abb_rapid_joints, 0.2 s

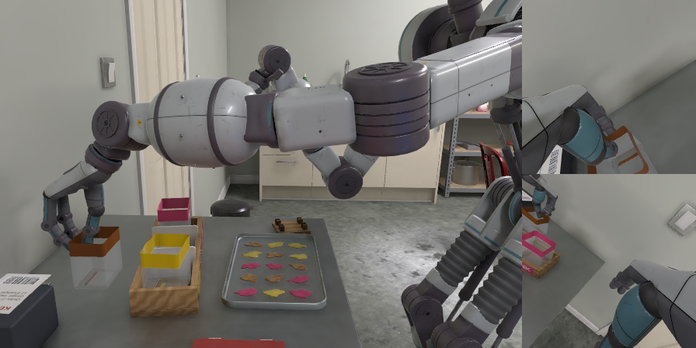R joints 52 8 -5 125 8 -115 9, 668 -190 209, 0 0 -100, 100 0 0, 119, tips 21 -14 152, 30 130 154, 6 130 155. L joints 100 32 -81 61 63 -51 27, 989 218 88, 0 0 -100, -99 15 0, 6, tips 21 -45 153, 30 -71 155, 5 -71 155. Torso joints 463. Base. Camera 713 1006 418, -10 -96 -26, -99 10 0
T_ROB_R: MoveAbsJ [52.3,7.8,-4.9,125.4,7.5,-114.9,9.3], vmax, fine, tool0;
T_ROB_R: g_MoveTo 119.0;
T_ROB_R: Set_thumb [21.3,-13.5,151.9];
T_ROB_R: Set_index [30.0,129.6,153.6];
T_ROB_R: Set_middle [5.7,130.2,154.5];
T_ROB_L: MoveAbsJ [99.7,32.0,-80.8,61.2,62.6,-50.7,26.6], vmax, fine, tool0;
T_ROB_L: g_MoveTo 5.9;
T_ROB_L: Set_thumb [21.3,-44.7,153.5];
T_ROB_L: Set_index [29.9,-71.0,155.3];
T_ROB_L: Set_middle [5.4,-71.1,154.8];
Set_torso [462.7];
Set_base [0.0,0.0,0.0];

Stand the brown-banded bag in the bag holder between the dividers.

T_ROB_L: MoveAbsJ [99.3,32.0,-80.8,61.1,62.3,-50.3,26.7], vmax, fine, tool0;
T_ROB_L: g_MoveTo 0.0;
T_ROB_L: Set_thumb [21.3,-49.7,153.5];
T_ROB_L: Set_index [29.9,-64.0,155.3];
T_ROB_L: Set_middle [5.4,-65.1,154.8];
Set_base [0.0,-0.1,0.0];
